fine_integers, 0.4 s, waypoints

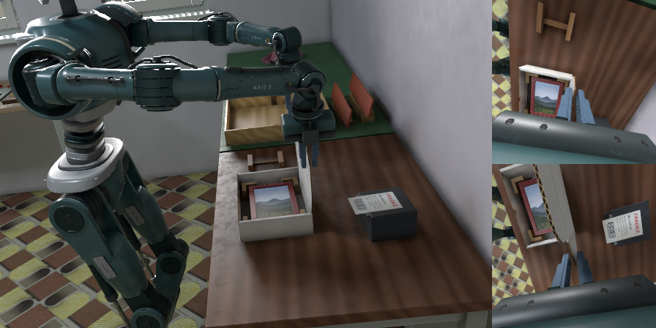R 596 -204 221, -3 17 -99, 99 12 -1, 14. L 557 101 220, 1 0 -100, 99 12 1, 10. Base. Camera 611 -1213 747, -14 88 -46, 99 10 -12
59551,-20410,22124,-19902,-22467,-1553,1375,55682,10135,21964,20748,23505,55,962,0,0,0

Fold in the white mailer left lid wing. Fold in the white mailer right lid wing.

59540,-20432,22118,-19906,-22473,-1559,775,55675,10135,21957,20750,23483,52,534,16,-7,-2
